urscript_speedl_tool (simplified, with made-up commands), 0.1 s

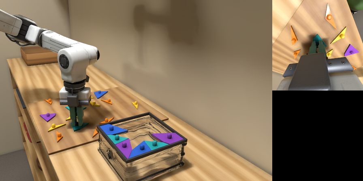R -199 410 734, -1 100 0, -100 -1 0, 11. Base. Camera 440, 1 37 93, 100 -2 0

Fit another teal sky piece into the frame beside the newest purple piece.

speedl(in_tool([-0.001, 0.000, -0.028, 0.00, 0.00, 0.00]), a=5)
rq_move(255)
set_base([0.000, 0.000, 0.00])
